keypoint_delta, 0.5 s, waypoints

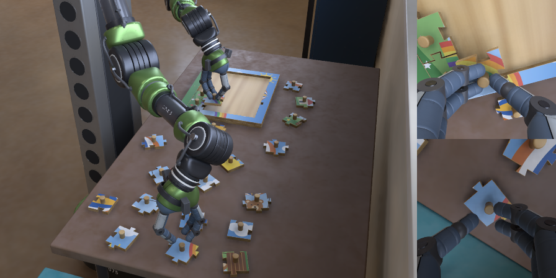R -63 794 761, 0 100 0, 89 0 45, 17, tips 0 -18 145, 12 17 147, -12 17 147. L 21 784 1357, 1 100 0, 77 0 -63, 4, tips 0 11 146, 12 -10 147, -12 -11 147. Base. Camera 852, 0 58 82, 100 0 0

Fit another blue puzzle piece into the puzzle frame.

R500500501497501496505501500t500500500m500500500 L499515501493500503501500499t500499500i500501500m500501500 B500500500
